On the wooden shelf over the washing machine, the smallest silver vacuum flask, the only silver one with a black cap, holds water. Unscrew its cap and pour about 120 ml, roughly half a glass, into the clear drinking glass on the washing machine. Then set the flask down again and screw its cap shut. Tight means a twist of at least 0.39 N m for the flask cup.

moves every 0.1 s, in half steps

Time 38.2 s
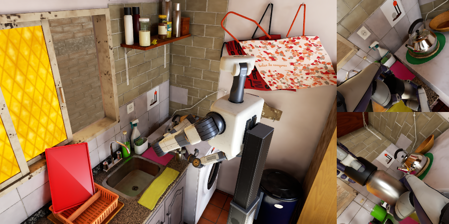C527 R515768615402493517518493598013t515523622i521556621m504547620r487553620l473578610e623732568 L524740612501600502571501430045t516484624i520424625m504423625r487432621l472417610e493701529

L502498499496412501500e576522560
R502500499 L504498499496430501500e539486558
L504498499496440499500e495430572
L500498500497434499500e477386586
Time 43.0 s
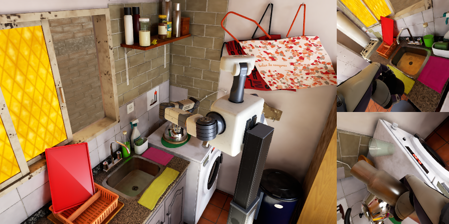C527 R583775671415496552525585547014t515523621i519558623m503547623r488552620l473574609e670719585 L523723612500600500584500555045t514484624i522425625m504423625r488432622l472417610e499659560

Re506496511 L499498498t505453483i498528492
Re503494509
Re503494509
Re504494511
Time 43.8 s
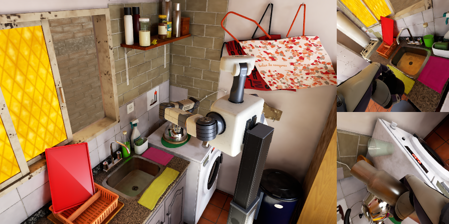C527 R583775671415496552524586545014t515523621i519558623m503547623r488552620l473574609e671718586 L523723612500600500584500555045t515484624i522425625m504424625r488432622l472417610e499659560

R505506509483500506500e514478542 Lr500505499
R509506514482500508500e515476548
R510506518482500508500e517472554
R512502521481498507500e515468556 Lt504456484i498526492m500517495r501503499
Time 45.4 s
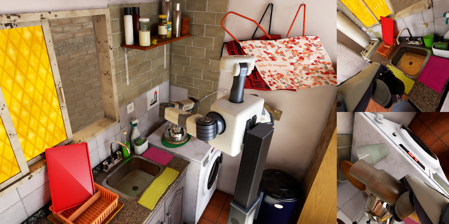C527 R588773680415499553509598516014t515523621i520557623m507547623r488553620l473573609e679701610 L523723612500600500584500555046t516485624i520425625m503424625r488432621l472417610e499659560

R500492500496500501500e502484518 Lt500465490
R499494498496500499500e501486516
R499494498496500499500e501486516
Re501486516
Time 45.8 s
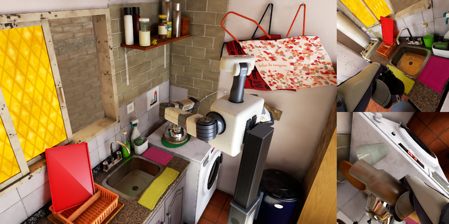C527 R588772680415499553508599514014t515523621i520557623m507547623r488553620l473573609e679700612 L523723612500600500584500555046t515485624i520425625m503424625r488432621l472417610e499659560

R502494499498500501500e501486516
R501494497496500501500e501488515
Re500488513
Re501488515
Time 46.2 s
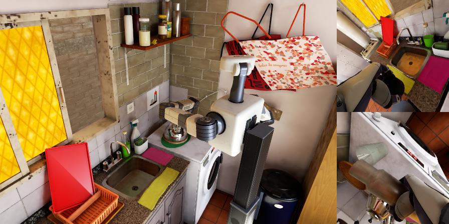C527 R588772680415499553506599513014t515523621i520557623m507547623r488553620l473573609e679698613 L523723612500600500584500555046t515485624i520425625m503424625r488432621l472417610e499659560

R502496499497500499500
R500494500e501488515
R500494500e500490511
R499496498497498499500e499492509
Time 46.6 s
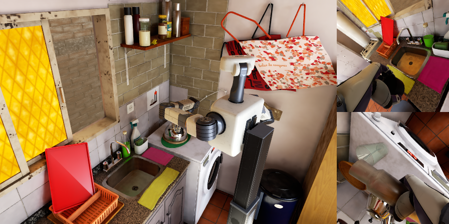C527 R588771680415499553506599512014t515523621i520557623m507547623r488553620l473573609e679697614 L523723612500600500584500555046t515485624i520425625m503424625r488432621l472417610e499659560

Re501492508
Re501492508
Re501492508
Re499492509
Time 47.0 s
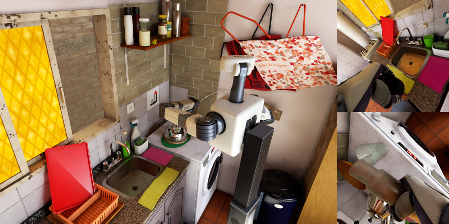C527 R588771680415499552506599511014t515523621i520557623m507547623r488553620l473573609e680697614 L523723612500600500584500555046t515485624i520425625m503424625r488432621l472417610e499659560

Re499494509
Re501494508
Re501494508
Re501492508
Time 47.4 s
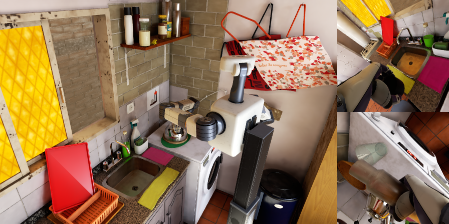C527 R588771680415499552506599511014t515523621i520557623m507547623r488553620l473573609e680697615 L523723612500600500584500555046t515485624i520425625m503424625r488432621l472417610e499659560

hold
hold
hold
hold
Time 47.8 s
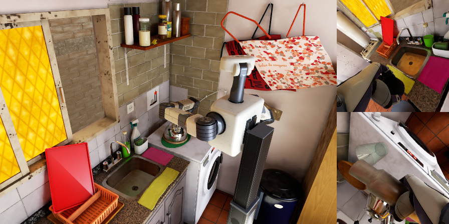C527 R588771680415499552506599511014t515523621i520557623m507547623r488553620l473573609e680697615 L523723612500600500584500555046t515485624i520425625m503424625r488432621l472417610e499659560

hold
R501496497498502501500
R501494497496502501500
R501492497
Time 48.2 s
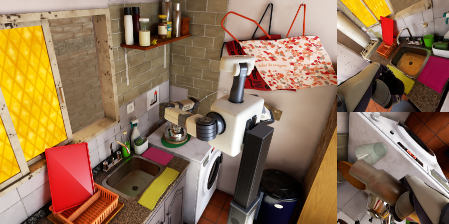C527 R588771680415499553505599510014t515523621i520557623m507547623r488553620l473573609e680697614 L523723612500600500584500555046t515485624i520425625m503424625r488432621l472417610e499659560

R502492499496500499500
hold
R500496500
hold
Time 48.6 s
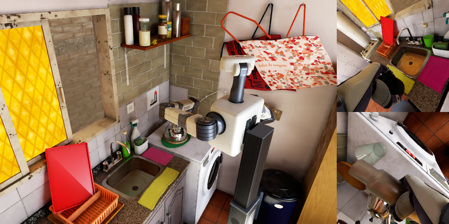C527 R588770680415500553505600509014t515523621i520557623m507547623r488553620l473573609e680696615 L523723612500600500584500555046t515485624i520425625m503424625r488432621l472417610e499659560

hold
hold
hold
hold
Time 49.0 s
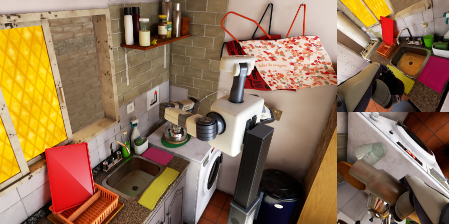C527 R588770680415500553505600509014t515523621i520557623m507547623r488553620l473573609e680696615 L523723612500600500584500555046t515485624i520425625m503424625r488432621l472417610e499659560

hold
R499494498
R499492498498498501500
R500492500496498501500e501490508
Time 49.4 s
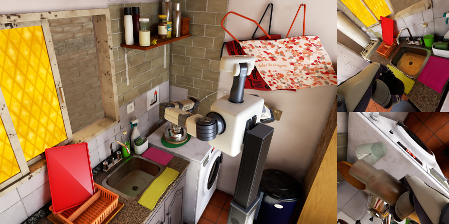C527 R588770680415499553504600508014t515523621i520557623m507547623r488553620l473573609e680695616 L523723612500600500584500555046t515485624i520425625m503424625r488432621l472417610e499659560

R502494499496500501500e501488510
R502494499496500501500e501486515
R501494497496500499500e501486515
R500492500496500499500e501486515
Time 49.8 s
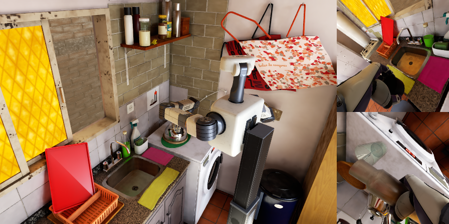C527 R588769680415499553503600506014t516523621i520557623m507547623r488553620l473573609e681694617 L523723612500600500584500555046t515485624i520425625m503424625r488432621l472417610e499659560

R499492498496500499500e500486513
Re500488511
Re498494507
R502504499503500497500e496504501
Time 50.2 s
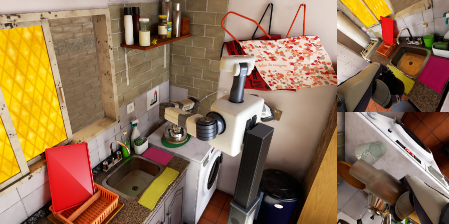C527 R588768680415500553503600504014t516523621i520557623m507547623r488553620l473573609e681693617 L523723612500600500584500555046t515485624i520425625m503424625r488432621l472417610e499659560

R501512497511500494500e494514496
R499518498516500490500e490524489
R499522498519500489500e488530483
R502524499521500488500e485536476
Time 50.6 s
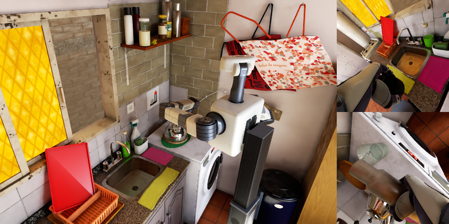C527 R588772681415499553508598515014t516523621i520557623m507547623r488553620l473573609e679698614 L523723612500600500584500555046t515485624i520425625m503424625r488432621l472417610e499659560

R501526497521500486500e483540470
R502522499519500487500e483534474
R502516499514500491500e486524484
Re494510494
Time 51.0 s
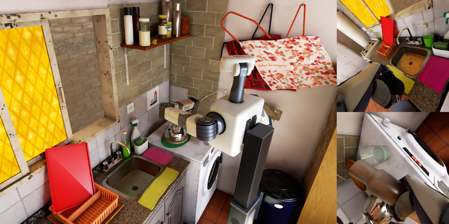C527 R588777681415498552515594529014t515523621i520557623m507547623r488553620l473573609e676707606 L523723612500600500584500555046t515485624i520425625m503424625r488432621l472417610e499659560

R500500500e498500505
Re500494511
Re500494513
Re501494510
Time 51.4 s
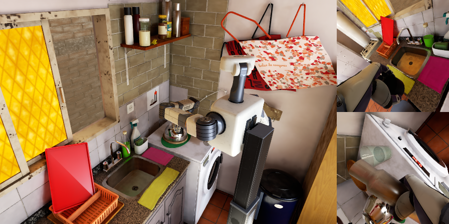C527 R588777681415497552515594530014t516523621i520557623m507547623r488553620l473573609e675707606 L523723612500600500584500555046t515485624i520425625m503424625r488432621l472417610e499659560

Re501494510
Re500494511
Re500494511 Lm502514496r500501500
Re500494511
